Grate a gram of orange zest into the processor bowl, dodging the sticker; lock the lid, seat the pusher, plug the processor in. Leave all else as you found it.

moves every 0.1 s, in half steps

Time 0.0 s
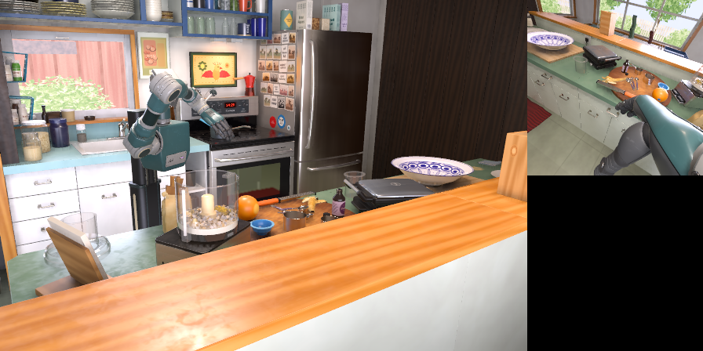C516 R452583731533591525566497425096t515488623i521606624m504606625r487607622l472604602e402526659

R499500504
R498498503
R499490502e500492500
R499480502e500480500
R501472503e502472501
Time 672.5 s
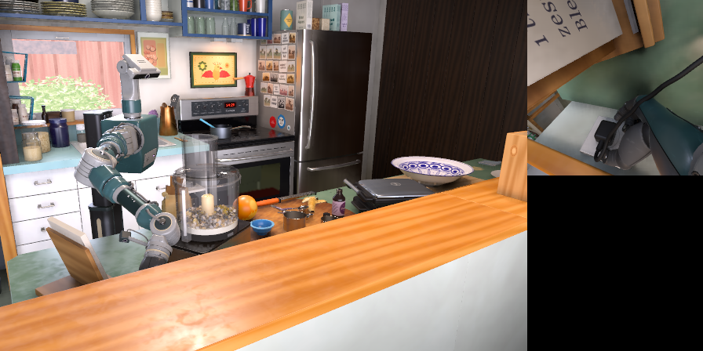C516 R422630450483499401497600499036t515512624i515582625m506543574r490540566l479539560e375575544

hold
hold
hold
Rt501501501
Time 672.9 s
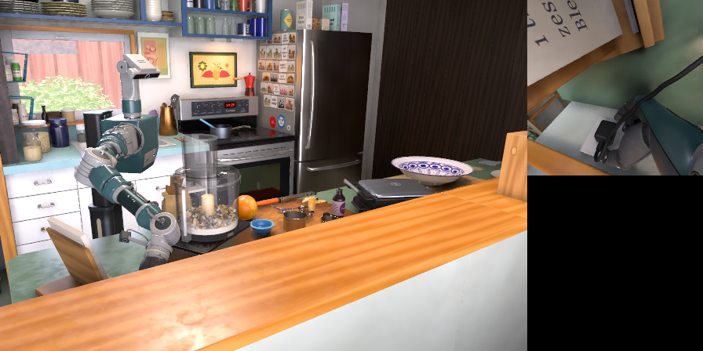C516 R422630450483499401497600499036t515511624i515582625m506543574r490540566l479539560e375575544

hold
hold
hold
hold
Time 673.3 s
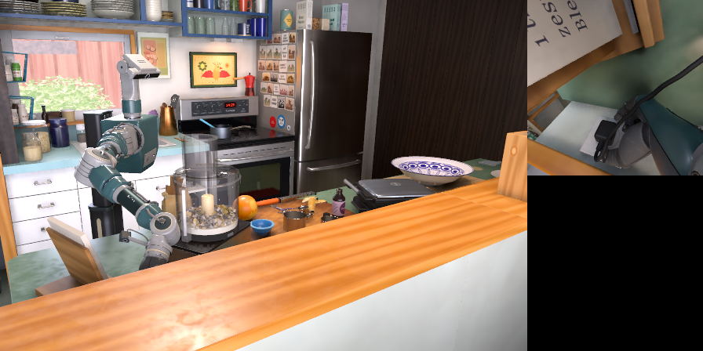C516 R422630450483499401497600499036t515511625i515582625m506543574r490540566l479539560e375575544

hold
Rt502501499
hold
hold
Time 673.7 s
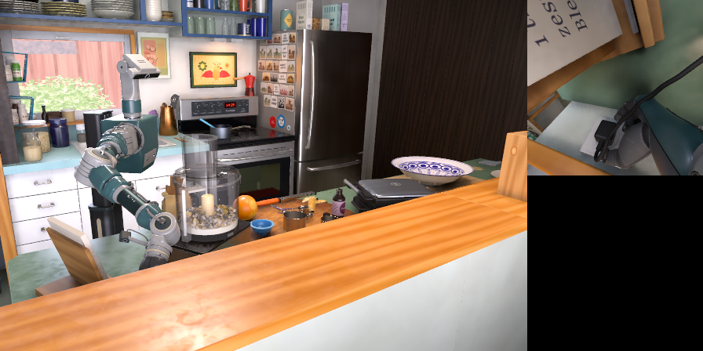C516 R422630450483499401497600499036t515512624i515582625m506543574r490540566l479539560e375575544

hold
hold
hold
hold
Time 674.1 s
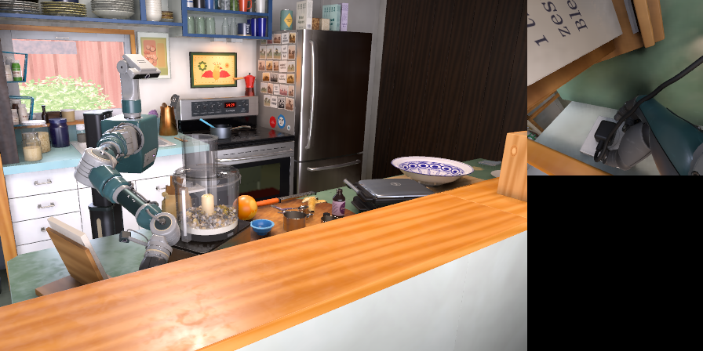C516 R422630450483499401497600499036t515512624i515582625m506543574r490540566l479539560e375575544

hold
hold
hold
hold
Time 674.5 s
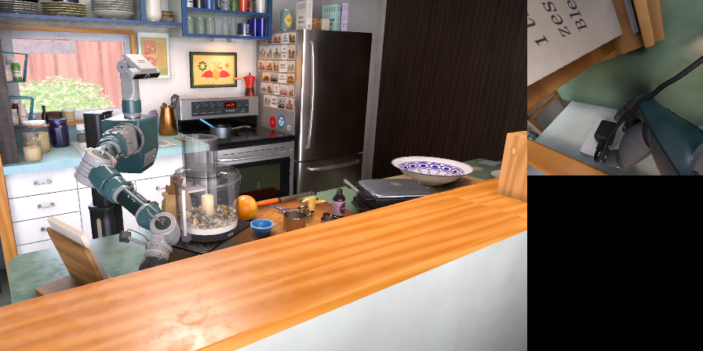C516 R422630450483499401497600499036t515512624i515582625m506543574r490540566l479539560e375575544

hold
hold
hold
hold
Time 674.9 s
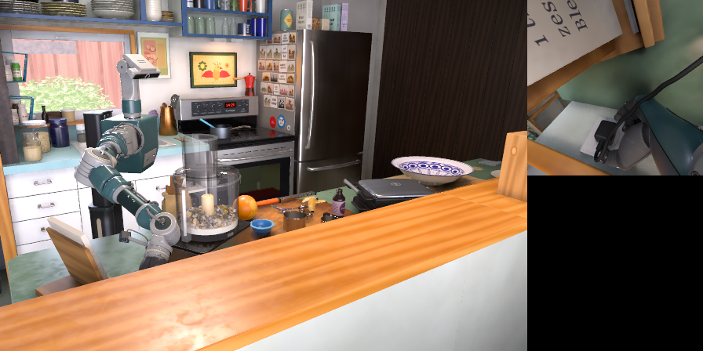C516 R422630450483499401497600499036t515512624i515582625m506543574r490540566l479539560e375575544

Rt501501501
hold
hold
hold
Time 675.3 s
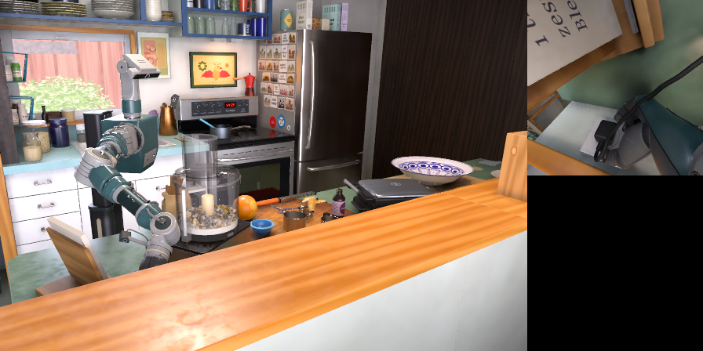C516 R422630450483499401497600499036t515511625i515582625m506543574r490540566l479539560e375575544

hold
hold
hold
Rt501502499
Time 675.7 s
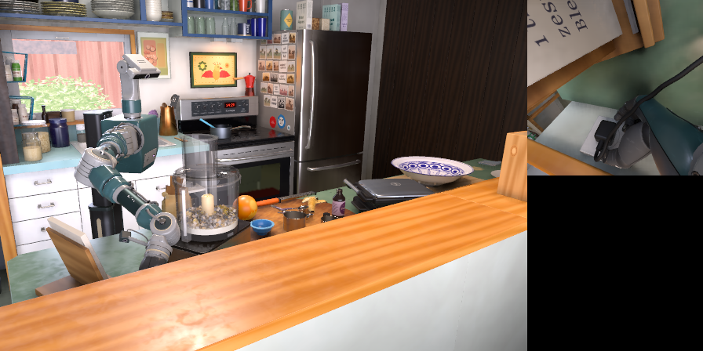C516 R422630450483499401497600499036t515512625i515582625m506543574r490540566l479539560e375575544

hold
hold
Rt501501500
hold
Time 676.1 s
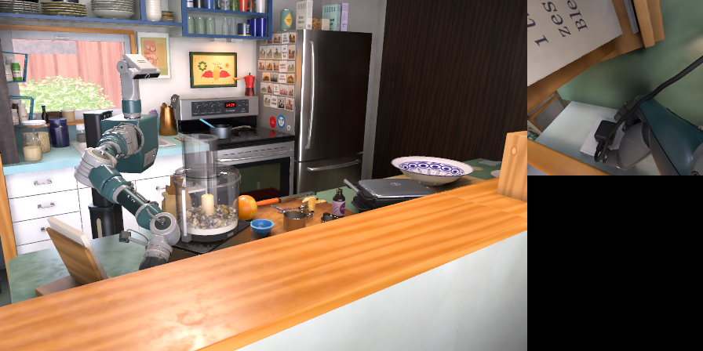C516 R422630450483499401497600499035t515512624i515582625m506543574r490540566l479539560e375575544

hold
hold
Rt501500500
hold
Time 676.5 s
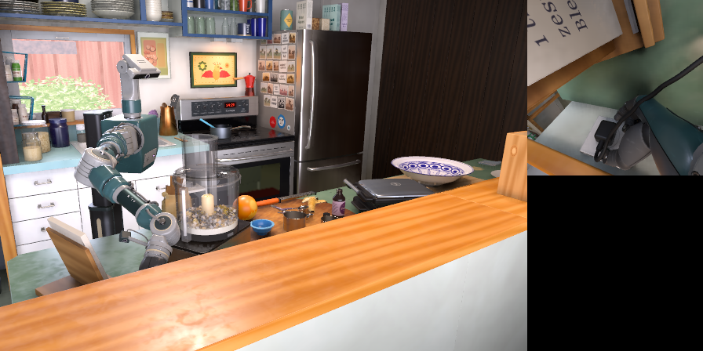C516 R422630450483499401497600499036t515512624i515582625m506543574r490540566l479539560e375575544

hold
Rt502501500
hold
hold
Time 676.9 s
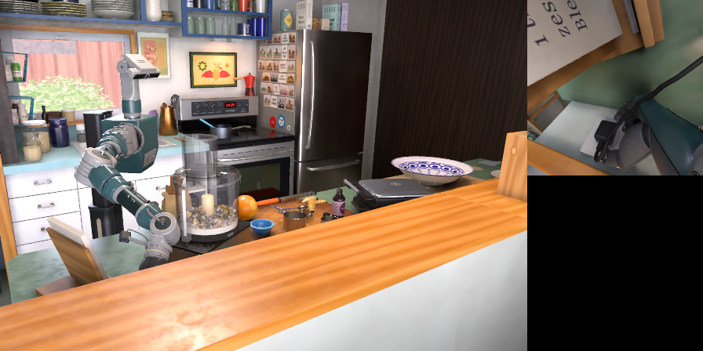C516 R422630450483499401497600499036t515512624i515582625m506543574r490540566l479539560e375575544

hold
hold
hold
hold
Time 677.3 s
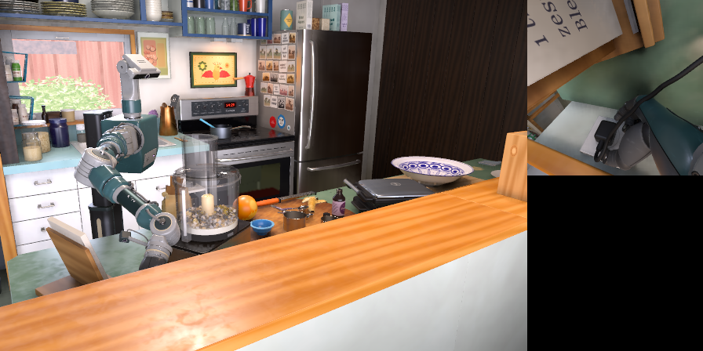C516 R422630450483499401497600499036t515512624i515582625m506543574r490540566l479539560e375575544

hold
Rt501500501
hold
hold
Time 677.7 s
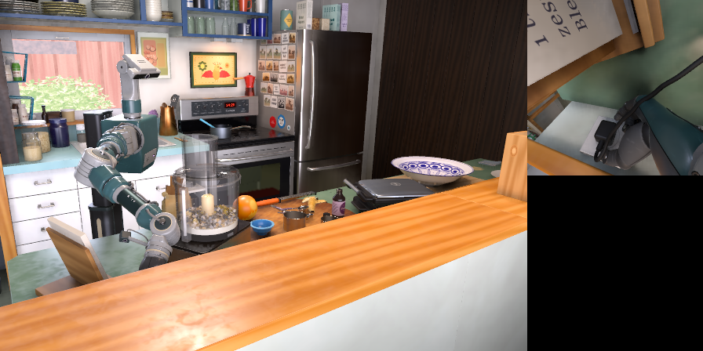C516 R422630450483499401497600499036t515511625i515582625m506543574r490540566l479539560e375575544

Rt502501500
hold
hold
hold
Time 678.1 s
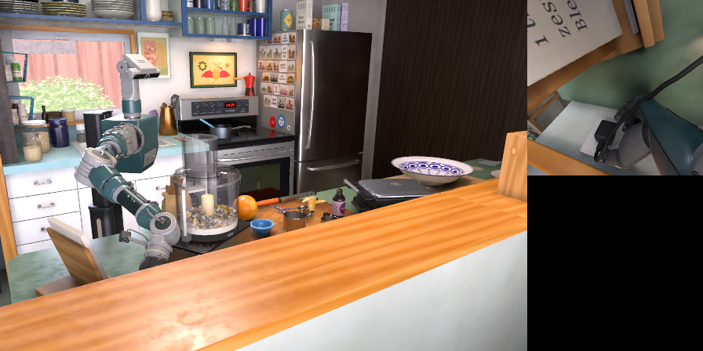C516 R422630450483499401497600499036t515511625i515582625m506543574r490540566l479539560e375575544

hold
hold
hold
hold
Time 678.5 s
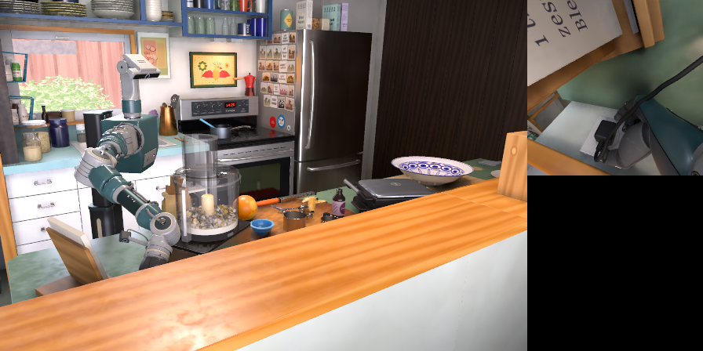C516 R422630450483499401497600499036t515511625i515582625m506543574r490540566l479539560e375575544

Rt502501499
hold
hold
hold
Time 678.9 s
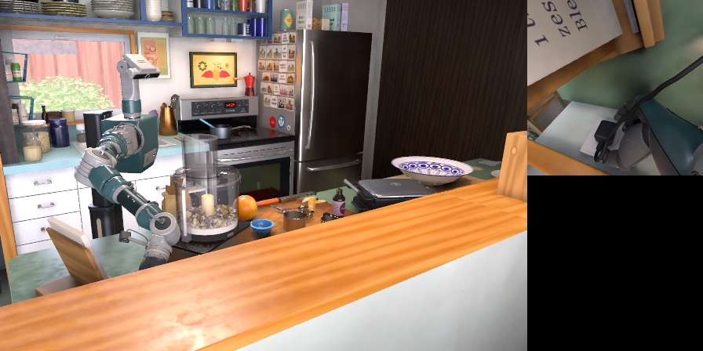C516 R422630450483499401497600499036t515512624i515582625m506543574r490540566l479539560e375575544

hold
Rt501501501
hold
hold
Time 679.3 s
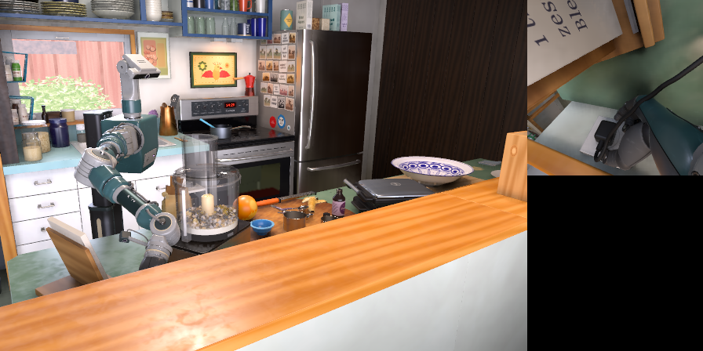C516 R422630450483499401497600500036t515512624i515582625m506543574r490540566l479539560e375575544

hold
Rt502501500
hold
hold
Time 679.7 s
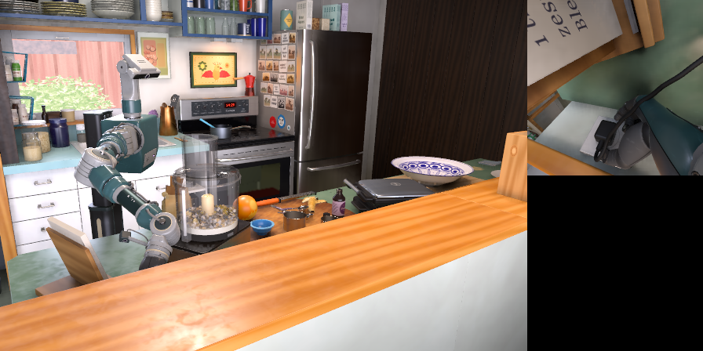C516 R422630450483499401497600499036t515512625i515582625m506543574r490540566l479539560e375575544

hold
hold
hold
hold
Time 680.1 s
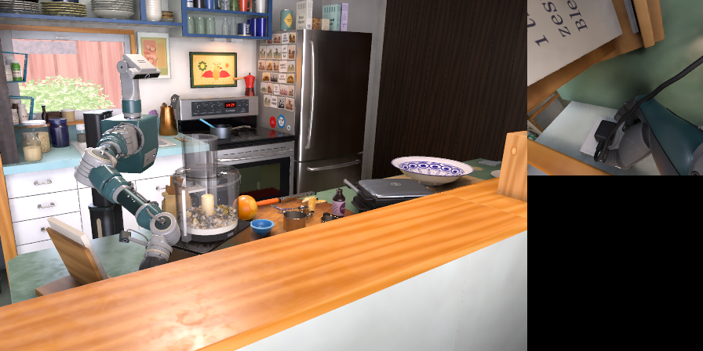C516 R422630450483499401497600499036t515512624i515582625m506543574r490540566l479539560e375575544

hold
hold
hold
hold
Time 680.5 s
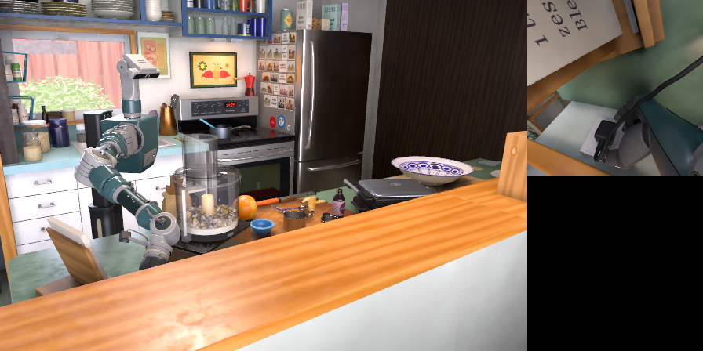C516 R422630450483499401497600499036t515512624i515582625m506543574r490540566l479539560e375575544

hold
hold
hold
hold
